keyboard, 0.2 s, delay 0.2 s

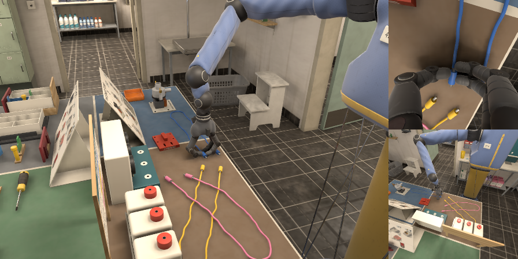R 37 764 1117, 1 100 0, 89 -1 45, 7, tips 0 -16 157, 15 12 159, -15 14 159. Base. Camera 764, 0 49 87, 100 0 0

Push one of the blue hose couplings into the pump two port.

> a1 r11 x7
